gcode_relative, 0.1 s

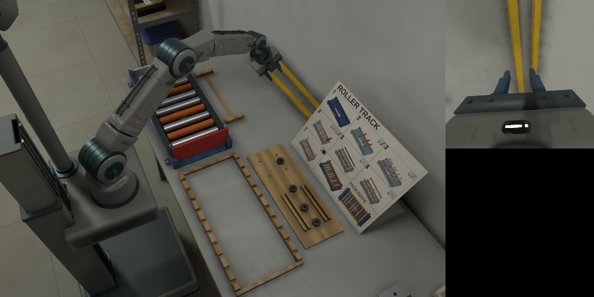R 792 217 914, 50 4 -87, 87 6 50, 40. Base. Camera 110 -785 1967, 25 56 -79, 91 -41 0

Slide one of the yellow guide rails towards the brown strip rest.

G91 G1 X0.0 Y-0.4 Z-1.6
